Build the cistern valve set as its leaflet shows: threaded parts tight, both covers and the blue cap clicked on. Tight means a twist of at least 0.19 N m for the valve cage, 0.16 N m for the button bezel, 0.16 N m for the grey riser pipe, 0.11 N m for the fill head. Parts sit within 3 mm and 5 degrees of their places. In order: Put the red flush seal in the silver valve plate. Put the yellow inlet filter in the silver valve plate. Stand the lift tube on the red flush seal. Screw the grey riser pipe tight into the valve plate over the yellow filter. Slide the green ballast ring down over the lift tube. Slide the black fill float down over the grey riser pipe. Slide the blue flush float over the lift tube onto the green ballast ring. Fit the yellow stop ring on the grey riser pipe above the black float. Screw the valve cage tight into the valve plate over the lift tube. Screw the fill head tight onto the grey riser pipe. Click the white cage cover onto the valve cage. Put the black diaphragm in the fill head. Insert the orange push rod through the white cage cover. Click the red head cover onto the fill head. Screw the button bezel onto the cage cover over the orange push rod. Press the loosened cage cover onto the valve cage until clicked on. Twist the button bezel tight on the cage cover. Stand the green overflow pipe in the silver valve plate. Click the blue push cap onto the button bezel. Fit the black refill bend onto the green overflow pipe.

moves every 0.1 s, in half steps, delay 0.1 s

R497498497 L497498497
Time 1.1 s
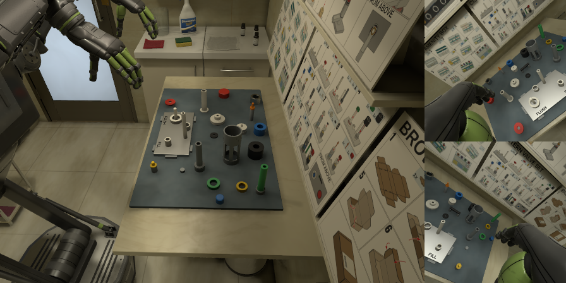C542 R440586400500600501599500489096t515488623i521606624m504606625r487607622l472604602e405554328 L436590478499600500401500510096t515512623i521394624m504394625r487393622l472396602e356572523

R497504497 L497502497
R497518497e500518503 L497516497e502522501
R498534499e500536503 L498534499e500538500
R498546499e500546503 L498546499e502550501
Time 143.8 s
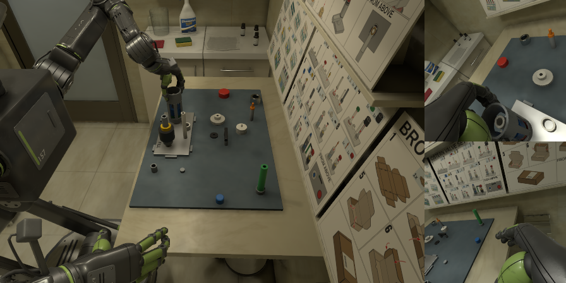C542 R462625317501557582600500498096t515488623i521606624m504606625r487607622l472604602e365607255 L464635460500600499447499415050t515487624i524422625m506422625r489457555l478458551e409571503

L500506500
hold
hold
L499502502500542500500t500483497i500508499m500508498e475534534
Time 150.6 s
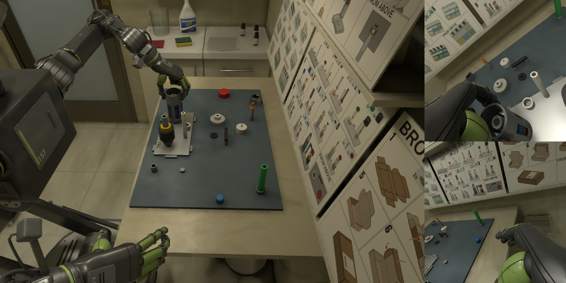C542 R462625317502557582600500498096t515488623i521606624m504606625r487607622l472604602e365607255 L464637460499600502401499511050t516488624i524423625m506422625r490460561l479460555e391598520

L497498500500594500500l500500498e471522510
L499498502498594499500
L499498502498592499500r500499497l500499498
L497498503498594499500
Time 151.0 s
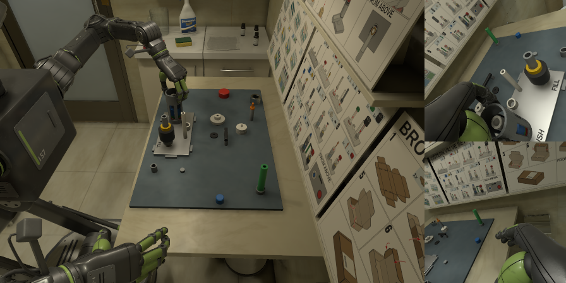C542 R462625317502557582600500498096t515488623i521606624m504606625r487607622l472604602e365607255 L464637460499600502431498572051t516488624i524422625m506422625r490460559l479460553e389601521

L497500503500600500500
L497500503500602500500t499490499r500499499l500499499
L497498503498602499500
L499498502498602499500e574474465
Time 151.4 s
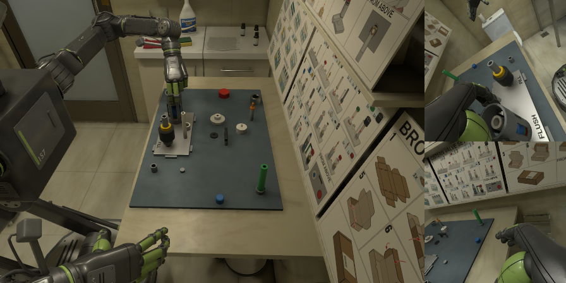C542 R462625317502557582600500498096t515488623i521606624m504606625r487607622l472604602e365607255 L464638460500600502499498600050t515488624i524422625m506422625r490458557l478458551e401597517

L499498502500600500500r500499499
L500498503500600500500
L500498503500598500500e573482451
L499498502502566501500
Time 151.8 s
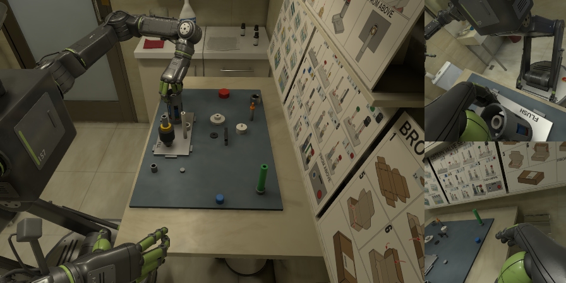C542 R462625317502557582600500498096t515488623i521606624m504606625r487607622l472604602e365607255 L463638460500600501568500573051t515488624i524422625m506422625r490458556l478458551e417593508

L499498502502526501500
hold
hold
L499498502500526500500t499494500i500504500m500504499
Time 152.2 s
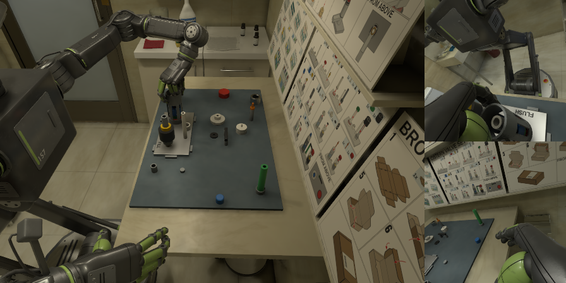C542 R462625317501557582600500498096t515488623i521606624m504606625r487607622l472604602e365607255 L463638460499600501576500565050t515488624i524423625m506422625r490458556l478458551e419592506

L500498500500544500500t500499500i500501500m500501500
L501498498500498500500t501502500i500498500m500498500
L500496500500440500500t500503500i500496500m500496500e466500526
L497496503500412500500t499505500i500493500m500493500r500501501l500501501
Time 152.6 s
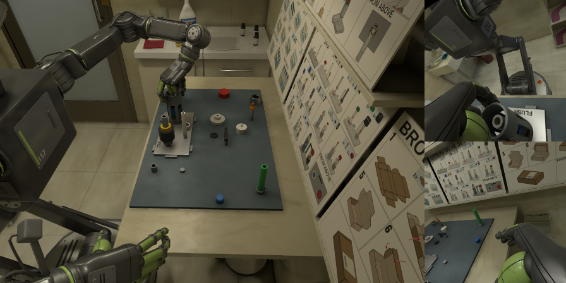C542 R462625317501557582600500498096t515488623i521606624m504606625r487607622l472604602e365607255 L464638459499600501579500562054t516489624i524421626m506420625r490458556l478458551e421592504

L497498503500408500500t499503500i500493500r500503503l500500503
L499498502500408500500t500501500i500496500m500497500r500502506l501502505
L498498499500408497500t500499500l500501503e423514541
L498498499500408497500i500501500l501502505
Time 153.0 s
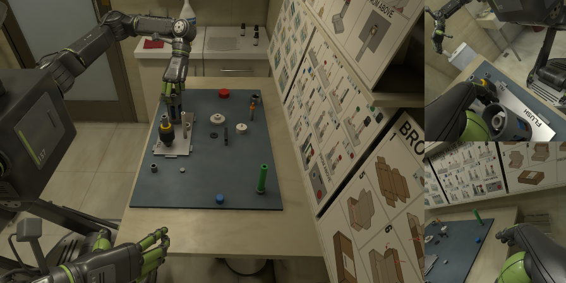C542 R462625317501557582600500498096t515488623i521606624m504606625r487607622l472604602e365607255 L464638460499600502512498599063t515492624i524414626m506415625r490460561l478460555e404595515

L498498499498408499500r500500502
L499498502500408500500r500500502
L499498502500408500500r500500502l500500502
L500498500498408499500r500500502
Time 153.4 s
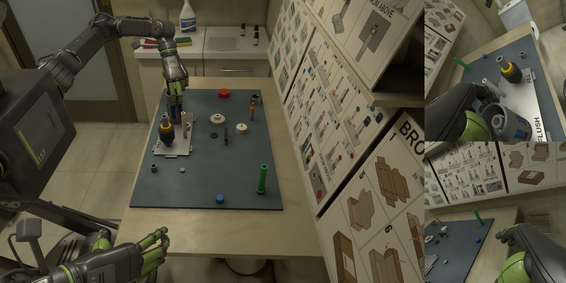C542 R462625317501557582600500498096t515488623i521606624m504606625r487607622l472604602e365607255 L464638460499600502445498584062t515492624i524415626m506415625r490460564l479461559e391601521

L501498498498416499500r500500502
L501498498498448499500
L500498500500480500500
hold
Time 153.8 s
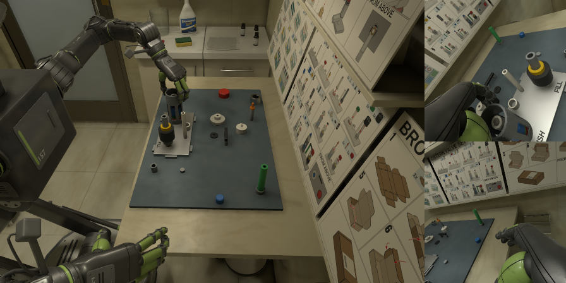C542 R462625317502557582600500498096t515488623i521606624m504606625r487607622l472604602e365607255 L464637460500600501416499555062t515492624i524415626m506415625r490460566l478461560e387602522

hold
L502500501500464500500t500495500i500504500m500505500e503488497
L502500501500424500500
L500498500500408500500t500495500i500504500m500505500
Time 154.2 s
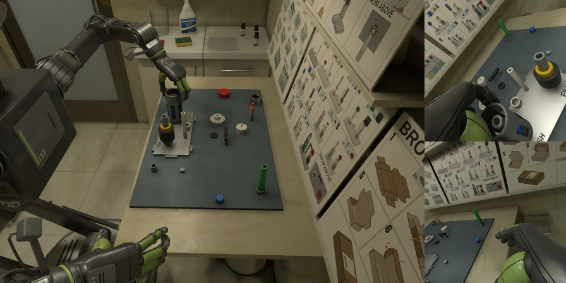C542 R462625318502557582600500498096t515488623i521606624m504606625r487607622l472604602e365607255 L464637460500600502405499530056t515489624i524418626m506418625r490460566l478461560e388600521

L500498500500404500500t500501500i500505500m500505500
L500500500500400500500t500501500i500505500m500505500
L500500500502396501500i500505500m500500499
L500500500503432500500t500497500i499501500m500502499
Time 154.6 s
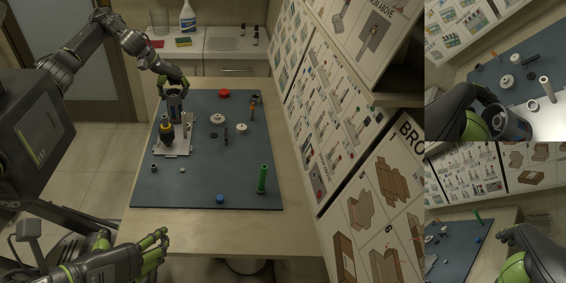C542 R462625317502557582600500498096t515488623i521606624m504606625r487607622l472604602e365607255 L464637460500600501410500457053t515490624i524421626m506421626r490460566l478461560e401590515

L500500500503512500500t501492500i499503500m500504499r500499498l501500498
L497500503502574501500t501489499i499503499m500505499r500500497
L496500505499596502500l501500497
L497500503499598502500t499489499i500504499m500506499r500500497l501500497
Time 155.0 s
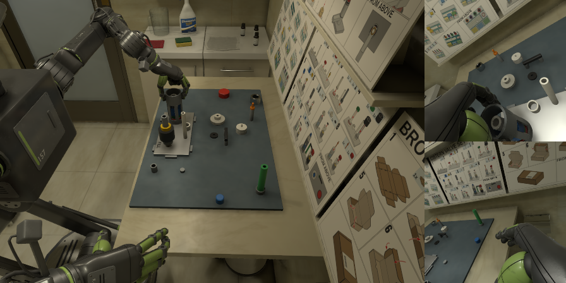C542 R462625317502557582600500498096t515488623i521606624m504606625r487607622l472604602e365607255 L464637460500600502400500491051t517487624i524422625m506421625r490460563l479461558e394596519

L499500502500596500500t497491499i500506499r500500497
L500500503498592499500r500500497l500500498
L500500503498592499500t496491499r500500497l500500498
L500500503500592500500
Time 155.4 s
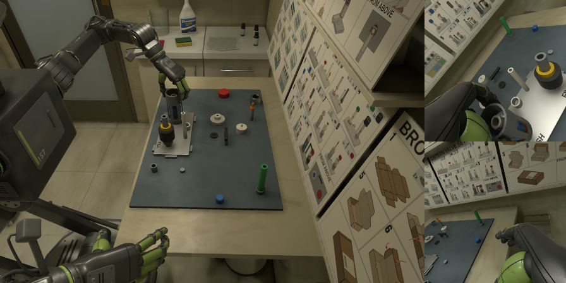C542 R462625317502557582600500498096t515488623i521606624m504606625r487607622l472604602e365607255 L464638460500600502418498558051t517487624i524422625m506421625r491460560l479461555e388603522

L500500503499592502500i499505500r500499497l500499498e528482491
L500500503499592502500
L502500501497578500500
L502500501497560500500r499499499l500499498
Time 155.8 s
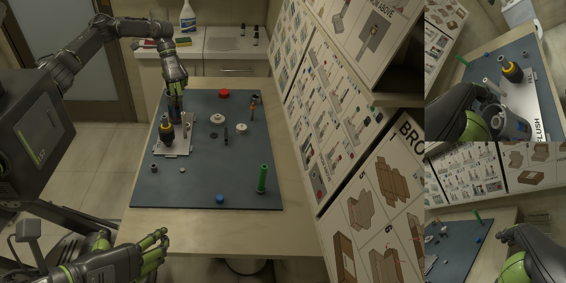C542 R462625317502557582600500498096t515488623i521606624m504606625r487607622l472604602e365607255 L464638459500600502470498595051t516487624i524422625m506421625r491459557l479460553e395599519

L500500503500550500500
L502500501500546500500
L502500501500546500500t497491499r500498499l500499499
L502500501500546500500e535482482
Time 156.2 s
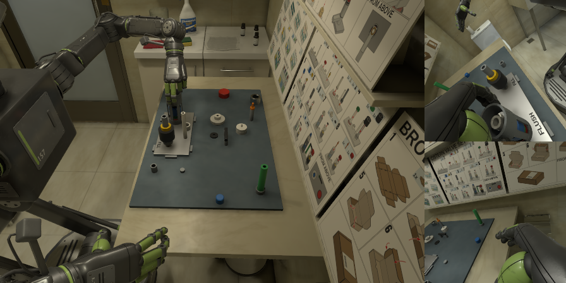C542 R462625317502557582600500498096t515488623i521606624m504606625r487607622l472604602e365607255 L464638460500600501505499600051t516487624i524422625m506421625r490458556l478459551e402598517

L502500501499530502500
L500498500500512500500
hold
Lt495490499m501505499
